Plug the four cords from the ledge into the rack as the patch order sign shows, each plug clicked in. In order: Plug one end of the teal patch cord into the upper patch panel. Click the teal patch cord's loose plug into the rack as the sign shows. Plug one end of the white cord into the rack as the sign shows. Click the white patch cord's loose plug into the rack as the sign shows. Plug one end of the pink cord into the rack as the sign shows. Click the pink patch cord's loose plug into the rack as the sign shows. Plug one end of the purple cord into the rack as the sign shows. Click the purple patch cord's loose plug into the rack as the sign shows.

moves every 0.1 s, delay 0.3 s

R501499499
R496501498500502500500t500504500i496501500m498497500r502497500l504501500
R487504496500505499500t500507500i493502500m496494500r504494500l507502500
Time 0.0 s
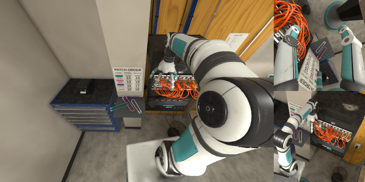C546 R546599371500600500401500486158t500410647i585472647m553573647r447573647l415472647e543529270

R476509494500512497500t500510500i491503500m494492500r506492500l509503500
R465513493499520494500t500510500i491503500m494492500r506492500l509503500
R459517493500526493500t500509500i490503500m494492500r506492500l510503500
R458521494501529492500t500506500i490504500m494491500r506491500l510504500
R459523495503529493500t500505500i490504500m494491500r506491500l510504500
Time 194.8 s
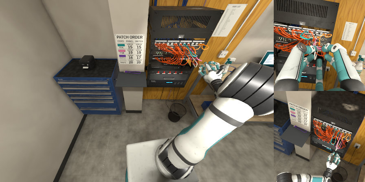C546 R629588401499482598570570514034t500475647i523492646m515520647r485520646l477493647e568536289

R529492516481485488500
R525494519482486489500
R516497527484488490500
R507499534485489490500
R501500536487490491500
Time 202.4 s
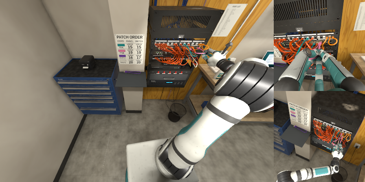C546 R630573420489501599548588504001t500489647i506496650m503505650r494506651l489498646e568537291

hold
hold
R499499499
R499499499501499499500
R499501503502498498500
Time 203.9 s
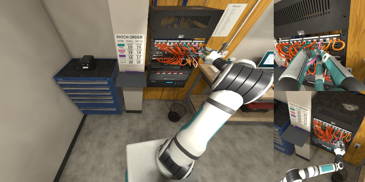C547 R629574431477493597542589516000t500489647i506496650m503505650r494506651l489498646e576544302

R499499500500500503500
R500499501500500506500
R500499501499500507500
R500499500499501506500
R499498499500501504500
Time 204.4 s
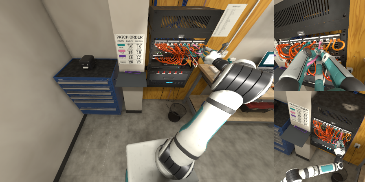C546 R629574432477493597540590516000t500489647i506496650m503505650r494506651l489498646e576544302

R499498499
hold
hold
hold
hold
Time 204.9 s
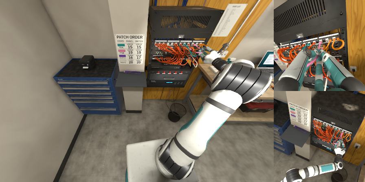C546 R629574433479492597533593515000t500489647i506496650m503505650r494506651l489498646e576545302

hold
R498499498499499504500
R497500498498499508500
R497500498498500509500
R497499498499500508500
R498499498499500505500
hold
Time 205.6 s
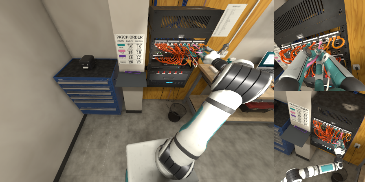C547 R629575433479492597526596514000t500489647i506496650m503505650r494506651l489498646e576545302

hold
hold
hold
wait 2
R499498499501500498500
R500497499501500496500
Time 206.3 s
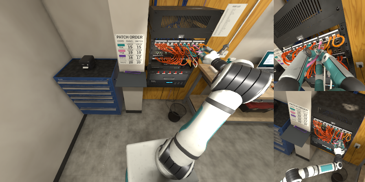C547 R629575433479492597520597512000t500489647i506496650m503505650r494506651l489498646e576544302

R500497499501500495500
R500497498500500496500
R500498498500500498500
hold
hold
hold
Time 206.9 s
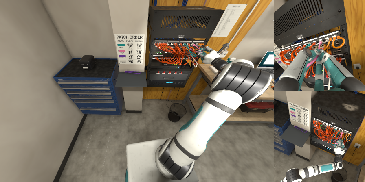C547 R629574433479492597526596513000t500489647i506496650m503505650r494506651l489498646e576544302

hold
hold
hold
R499498499500500499500
hold
hold
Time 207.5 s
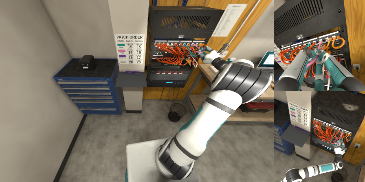C546 R629574433479492597526596513000t500489647i506496650m503505650r494506651l489498646e576544302

R499499499
hold
hold
hold
R500498498501500499500
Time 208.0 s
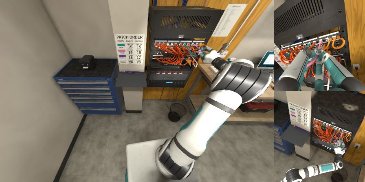C546 R629574433479493597527595513000t500489647i506496650m503505650r494506651l489498646e576544302

hold
R499498498500501499500
hold
R497498498500502500500
R497499499500503500500
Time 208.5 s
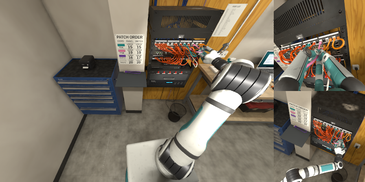C547 R629574433479492597528595514000t500489647i506496650m503505650r494506651l489498646e576545303

R496498499500503500500
R496498498500503500500
R496499499
R496499499500502500500
hold
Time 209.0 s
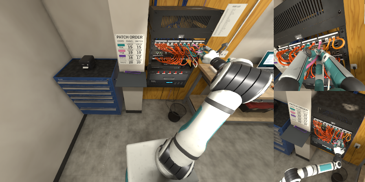C546 R628574433483493598529595512000t500489647i506496650m503505650r494506651l489498646e574543302

hold
hold
R497498500500502500500
R495498501500503500500
R494498501500503500500
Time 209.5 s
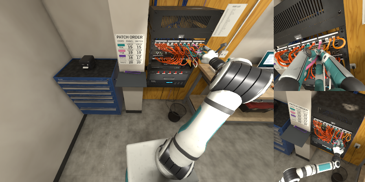C546 R627574434486493599529595511000t500489647i506496650m503505650r494506651l489498646e573542301

R495499501500503500500
R496498502
R497498502500501500500
R498499502
hold
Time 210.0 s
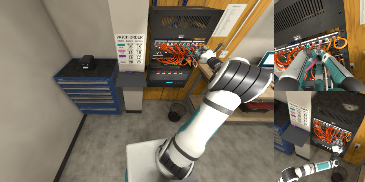C546 R626574435491493599529595509000t500489647i506496650m503505650r494506651l489498646e570541300

hold
R500498499
hold
hold
Ri453517452m472461453r530461453l540511461
R500498498t500523482i466513470m479471468r523470467l530508473
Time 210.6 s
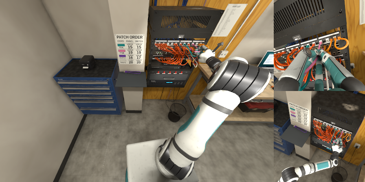C546 R625574436491493599530595509000t500489647i506496650m503505650r494506651l489498646e570541301

R500498497t500503495i491505488m496494491r506494490l508501492
R500498497500500499500t500488500i516497498m510514499r493512496l490495500
R499499496500500493500t500486501i521495499m513519500r491515497l487494501
R499499494501501486500t500486501i515497498m510513499r492513498l487494501
R499498493502502476500t500494500i507498499r495507500l489495501
R499498493503502468500t500499500i501500499m501501499l491496501
R498499492503502464500r500500501
